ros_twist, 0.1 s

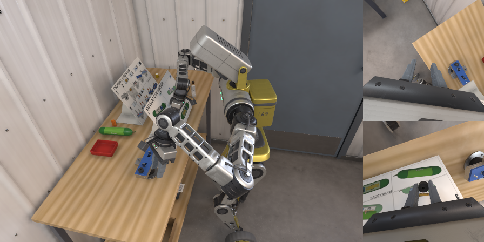R 348 -104 992, 23 9 -97, 28 95 15, 24. L 384 426 1182, 28 17 -95, 50 -87 -1, 37. Base. Camera 241 1012 1883, 5 -77 -63, -100 -1 -7

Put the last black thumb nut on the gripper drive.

right_twist: {linear: {x: 0.000, y: 0.000, z: 0.000}, angular: {x: 0.00, y: 0.00, z: 0.00}}
right_gripper: {position: 0.000}
left_twist: {linear: {x: 0.000, y: 0.000, z: 0.000}, angular: {x: 0.00, y: 0.00, z: 0.00}}
left_gripper: {position: 0.037}
cmd_vel: {linear: {x: 0.000, y: 0.000}, angular: {z: 0.40}}
